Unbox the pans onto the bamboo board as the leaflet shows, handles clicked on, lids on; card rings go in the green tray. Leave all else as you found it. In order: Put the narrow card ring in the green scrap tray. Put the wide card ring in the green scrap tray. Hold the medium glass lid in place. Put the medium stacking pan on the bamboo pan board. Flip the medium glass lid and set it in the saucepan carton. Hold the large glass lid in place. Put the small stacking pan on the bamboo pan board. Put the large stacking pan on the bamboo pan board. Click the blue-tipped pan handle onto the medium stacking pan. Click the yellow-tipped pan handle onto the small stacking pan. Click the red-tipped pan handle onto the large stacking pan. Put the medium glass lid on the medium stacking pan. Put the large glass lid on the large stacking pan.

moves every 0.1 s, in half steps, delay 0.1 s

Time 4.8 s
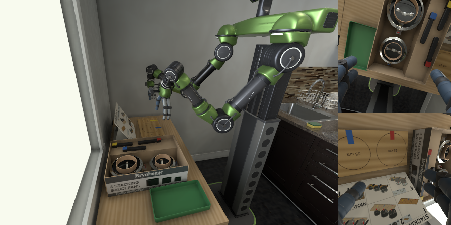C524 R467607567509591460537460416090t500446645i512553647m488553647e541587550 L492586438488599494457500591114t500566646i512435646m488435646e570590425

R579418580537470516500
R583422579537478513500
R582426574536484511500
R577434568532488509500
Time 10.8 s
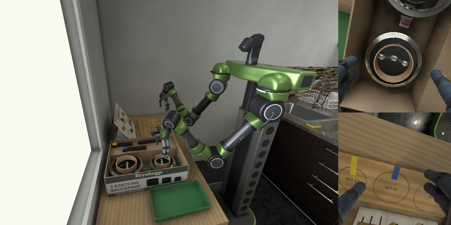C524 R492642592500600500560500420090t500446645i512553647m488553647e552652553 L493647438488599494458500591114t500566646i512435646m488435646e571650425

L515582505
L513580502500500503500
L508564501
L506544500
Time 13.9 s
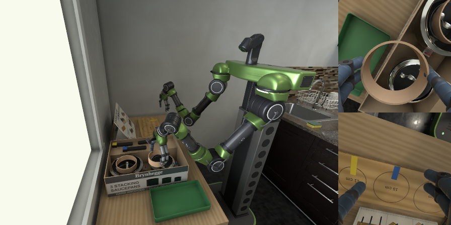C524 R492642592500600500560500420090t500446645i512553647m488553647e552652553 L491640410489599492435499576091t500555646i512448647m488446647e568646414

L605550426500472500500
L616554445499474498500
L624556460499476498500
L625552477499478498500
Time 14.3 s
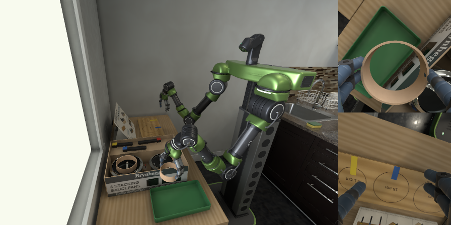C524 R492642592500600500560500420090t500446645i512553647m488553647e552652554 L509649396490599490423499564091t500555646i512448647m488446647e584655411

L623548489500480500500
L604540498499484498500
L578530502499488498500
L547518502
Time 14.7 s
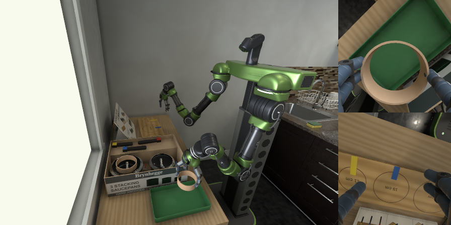C524 R492642592500600500560500420090t500446645i512553647m488553647e552652553 L531658393491599488415499553091t500555646i512448647m488446647e606663417

L523508502
hold
hold
hold
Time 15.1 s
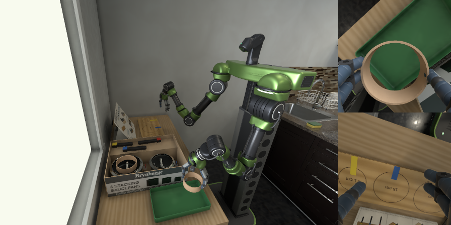C524 R492642592500600500560500420090t500446645i512553647m488553647e552652553 L536660394492599488414500551091t500555646i512448647m488446647e612664420

hold
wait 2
L500500500
hold
hold
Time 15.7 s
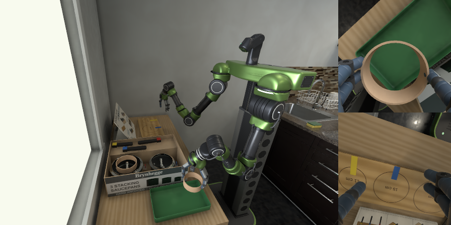C524 R492642592500600500560500420090t500446645i512553647m488553647e552652553 L536660394493599488414500551091t500555646i512448647m488446647e612664420

hold
L503516500
L503536500t500488501m500504500
L503562500
L501582502
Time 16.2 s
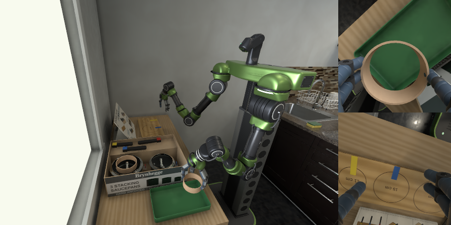C524 R492642592500600500560500420090t500446645i512553647m488553647e552652553 L536664394493599488414500551091t500555646i512448647m488446647e616665422

L501588502
L503584503
L503568500
L503552500
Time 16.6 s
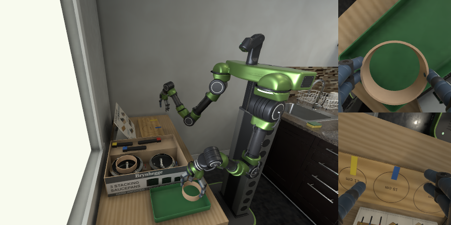C524 R492642592500600500560500420090t500446645i512553647m488553647e552652553 L536678394493599488414500551091t500555646i512447647m488446647e623665425

L502534499
L503522500
L502510499
hold
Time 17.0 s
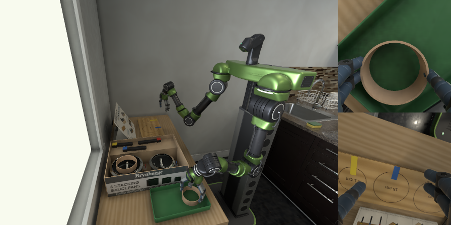C524 R492642592500600500560500420090t500446645i512553647m488553647e552652553 L536686394493599488414500551091t500555646i512447647m488446647e627665427

hold
L503500500
hold
Lt500492501i500510501m500504500
Lt500497500i500503500m500501500
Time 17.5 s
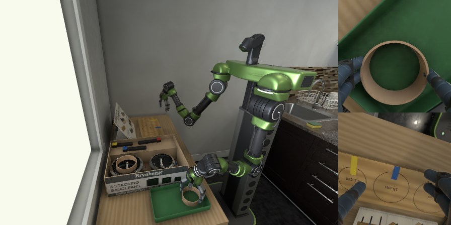C524 R492642592500600500560500420090t500446645i512553647m488553647e552652553 L536687394493599488414500551092t500555646i512447647m488446647e627665427

Lt500501500i500499500m500499500
Lt500502500i500498500m500498500
Lt500503500i500497500m500497500
Lt500504500i500496500m500495500
Lt500511500i500488500m500488500
Lt500514501i500486501m500484500
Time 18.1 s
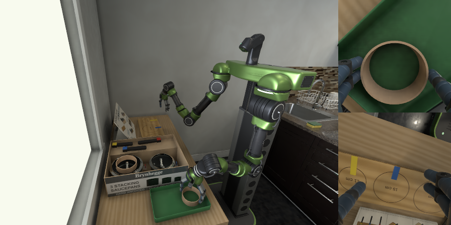C524 R492642592500600500560500420090t500446645i512553647m488553647e552652553 L536687394493599488414500551101t500560646i512442647m488441647e627665427

Lm500489500
Lt500507499i500492499m500494499
Li500496499m500498500
hold
L502496499t500501500
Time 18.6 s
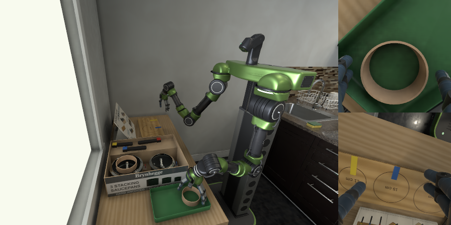C524 R492642592500600500560500420090t500446645i512553647m488553647e552652553 L536687394493599488414500551126t500574645i512427647m488426647e627665427

L502480499
L502458499
L502424499
L497394500
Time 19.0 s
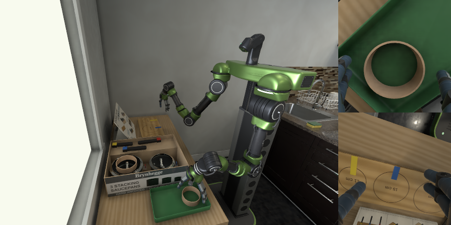C524 R492642592500600500560500420090t500446645i512553647m488553647e552652553 L536682394493599488414500551126t500575645i512426647m488426647e626665427

L483382502502498499500
L461384504504496499500
L430402510506494498500
L402422515506494498500
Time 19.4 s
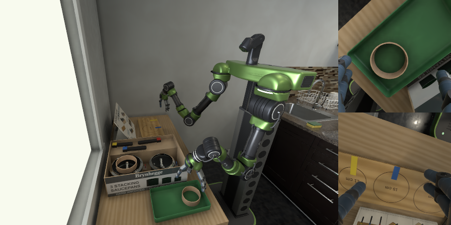C524 R492642592500600500560500420090t500446645i512553647m488553647e552652553 L531661395493599489413499549126t500575646i512426647m488426647e612664420

L381442524507492496500
L370454527507490496500
L367464535506490498500
L365472539506490498500
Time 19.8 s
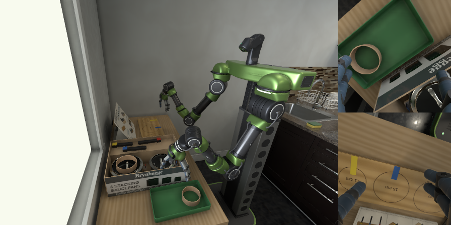C524 R492642592500600500560500420090t500446645i512553647m488553647e552652553 L509651399496600493410500544126t500575646i512426647m488426647e588657414

L363480544506492500500
L363484544506492500500
L365486545506492500500
L365484545506492500500
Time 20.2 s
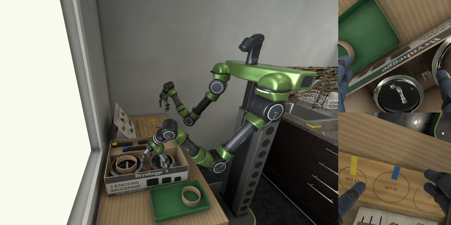C524 R492642592500600500560500420090t500446645i512553647m488553647e552652553 L484647407499600496408500539126t500575646i512426647m488426647e569647414

L365484545504494502500
L366484544504496502500
L369486541503496503500
L379486538501496502500
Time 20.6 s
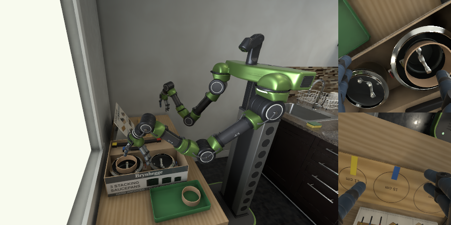C524 R492642592500600500560500420090t500446645i512553647m488553647e553652553 L458644415500600499407501536126t500575646i512426646m488426647e552632417

L404488530501496502500
L435490519
L467496507
hold
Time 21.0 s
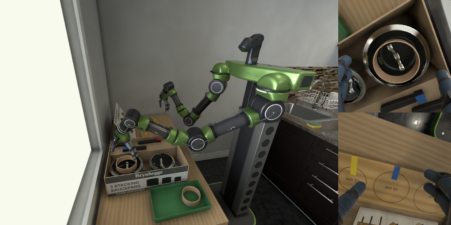C524 R492642593500600500560500420090t500446645i512553647m488553647e553652553 L442642421501600500406501534126t500575646i512426646m488426647e540615420

L500500497
hold
L503500497501500502500
hold
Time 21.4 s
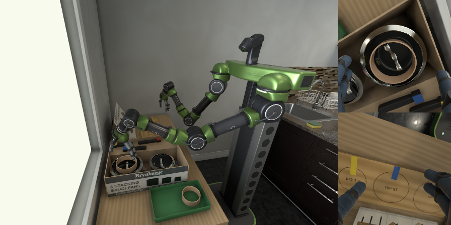C524 R492642592500600500560500420090t500446645i512553647m488553647e553652553 L441642421500600500406500534126t500575646i512426646m488426647e539614420

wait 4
L503498497
hold
hold
L504512505
L508528512
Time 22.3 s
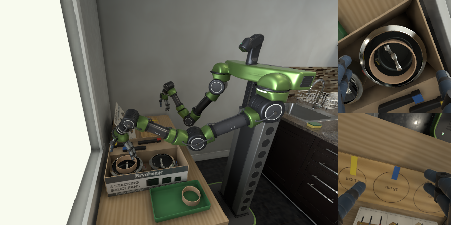C524 R492642592500600500560500420090t500446645i512553647m488553647e553652553 L441642421500600500406500534126t500575646i512426646m488426647e539614420

L511554519
L512572524
L511578522
L509570516
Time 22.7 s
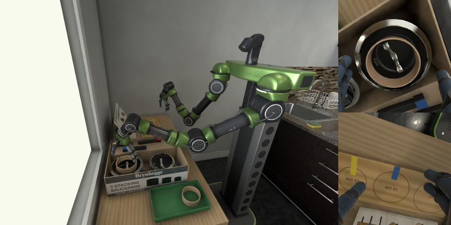C524 R492642592500600500560500420090t500446645i512553647m488553647e553652553 L442651424500600500406500534126t500575646i512426646m488426647e542619421

L507552508
L504534502
L504516499
hold
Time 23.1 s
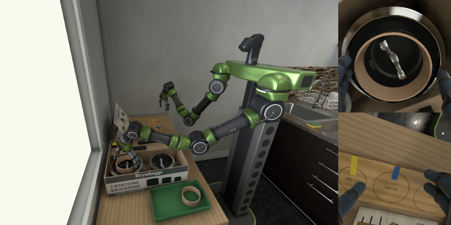C524 R492642592500600500560500420090t500446645i512553647m488553647e553652553 L442662426500600500406500534126t500575646i512426646m488426647e544623423

hold
hold
Lt500496500i500504500m500505500
Lt500488500i500512500m500512500
Lt500488500i500512500
